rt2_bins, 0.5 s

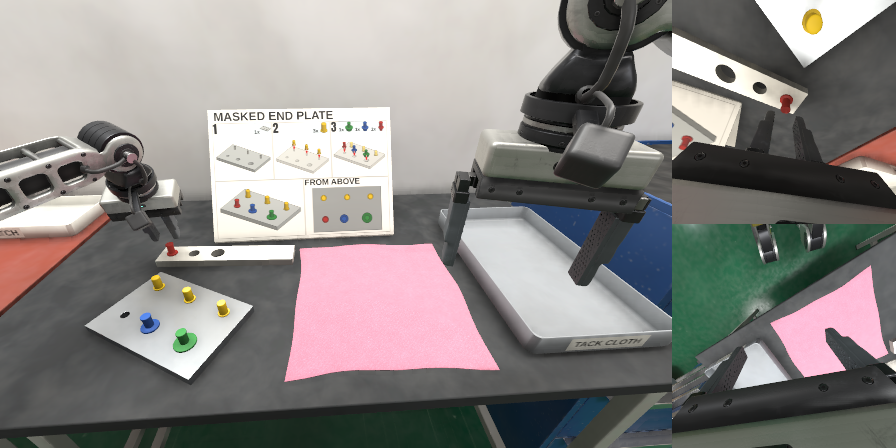R 392 -95 1030, 0 0 -100, 0 100 0, 110. L 520 474 889, 30 16 -94, -46 89 0, 27. Base. Camera 127 22 1215, 82 21 -53, 24 -97 0

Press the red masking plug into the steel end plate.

0 128 128 128 128 128 128 0 129 129 111 128 128 128 198 128 128 128
